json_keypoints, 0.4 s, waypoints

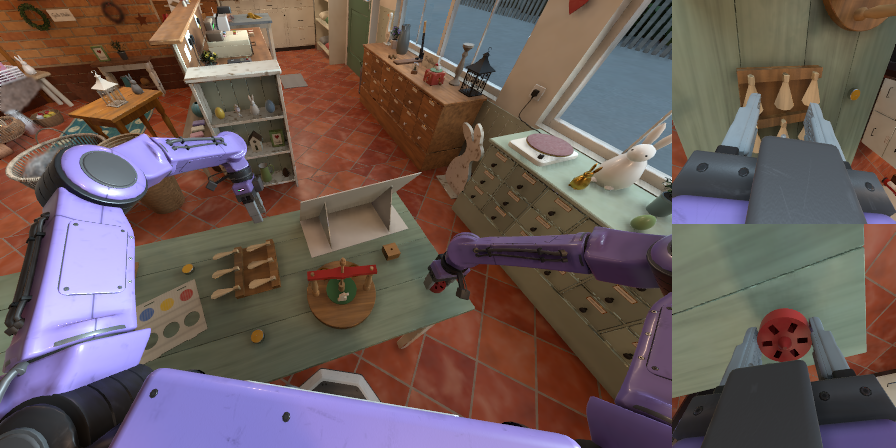R 475 -279 831, 1 1 -100, 29 -96 0, 54. L 565 319 983, -28 -25 -93, -90 -25 34, 50. Base. Camera 125 9 1529, 62 8 -78, 13 -99 0
{"right": {"points": [473.8, -279.3, 951.0, 464.0, -243.2, 831.1, 485.3, -314.2, 830.9]}, "left": {"points": [598.5, 348.0, 1094.0, 532.7, 309.6, 994.8, 596.4, 327.5, 970.7]}, "base": [0.0, 0.0, 0.000]}

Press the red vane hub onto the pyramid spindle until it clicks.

{"right": {"points": [467.4, -149.7, 1066.1, 457.7, -118.7, 946.1, 476.8, -180.3, 946.0]}, "left": {"points": [598.3, 348.8, 1094.0, 532.6, 310.3, 994.8, 596.4, 328.2, 970.7]}}
